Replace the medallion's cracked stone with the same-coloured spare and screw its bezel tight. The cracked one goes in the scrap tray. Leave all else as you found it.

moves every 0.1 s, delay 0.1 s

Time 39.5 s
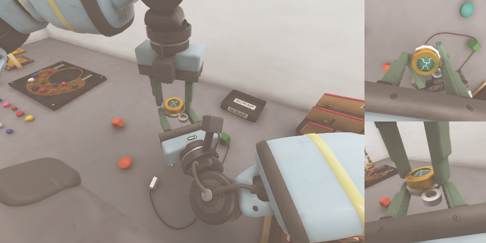C546 R491561320463500593593500537050e577521261 L493557317500600500589500454057e417514323 E528547

L500500500500553500500
L500500499500554500500e502503501
L500500500501555501500
L500500500501555501500
L500500500500556500500e503509503
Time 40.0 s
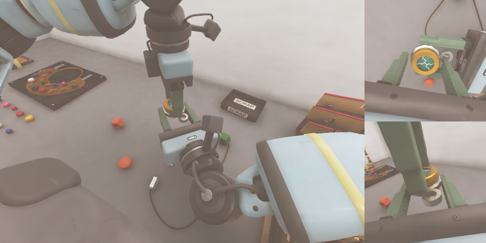C546 R491561320463500593593500537050e577521261 L493557317500600500508500400057e418517324 E528547

L500500500500556500500
L500500500501555500500e501507502
L500501500501555500500
L500500500500555501500e502506502
L500500500500555501500
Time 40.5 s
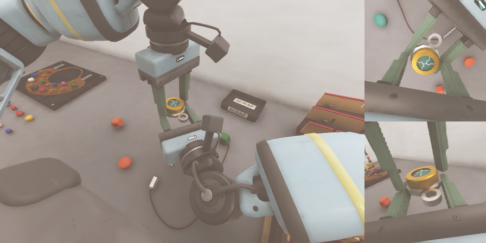C546 R491561320463500593593500537050e577521260 L493557317500600500418500443057e419521326 E528547

L500500500500555500500
L500500500501556500500e501508502
L500500500501556500500
L500500499500555500500e502505501
L500500500500555500500
